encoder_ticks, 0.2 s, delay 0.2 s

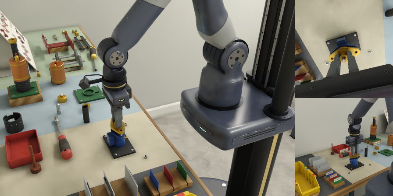R joints 0 31 106 0 44 0, 430 -1 954, -1 0 -100, 0 -100 0, 19. Torso joints 563. Base. Camera 667 758 1519, -35 -78 -52, -91 40 0
2050,2406,3249,2047,2543,2047,19,563,0,0,2048

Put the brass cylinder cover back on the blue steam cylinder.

2049,2423,3251,2047,2522,2048,0,563,0,0,2048
